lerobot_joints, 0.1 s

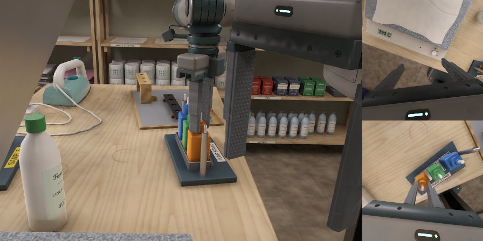R joints 86 -2 -84 95 -94 96 132, 492 150 980, 0 1 -100, -58 -82 -1, 29. L joints 111 86 -89 103 96 -110 49, 443 599 1110, 0 0 -100, 50 -86 0, 128. Torso joints 714. Base. Camera 545 895 1278, -1 -93 -36, -100 0 3
{"right_j1.pos": 85.8, "right_j2.pos": -2.1, "right_j3.pos": -83.6, "right_j4.pos": 95.2, "right_j5.pos": -93.7, "right_j6.pos": 96.3, "right_j7.pos": 132.2, "right_grip.pos": 23, "left_j1.pos": 110.6, "left_j2.pos": 85.8, "left_j3.pos": -89.4, "left_j4.pos": 103.2, "left_j5.pos": 96.3, "left_j6.pos": -110.0, "left_j7.pos": 48.7, "left_grip.pos": 100, "t1.pos": 714.0, "forward.pos": 0.0, "left.pos": 0.0, "turn_left.pos": 0.0}

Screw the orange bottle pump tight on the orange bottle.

{"right_j1.pos": 84.2, "right_j2.pos": -2.6, "right_j3.pos": -82.6, "right_j4.pos": 94.9, "right_j5.pos": -95.4, "right_j6.pos": 98.1, "right_j7.pos": 161.0, "right_grip.pos": 16, "left_j1.pos": 110.3, "left_j2.pos": 86.0, "left_j3.pos": -89.7, "left_j4.pos": 103.4, "left_j5.pos": 96.2, "left_j6.pos": -109.4, "left_j7.pos": 48.7, "left_grip.pos": 100, "t1.pos": 718.2, "forward.pos": 0.0, "left.pos": 0.0, "turn_left.pos": 0.0}
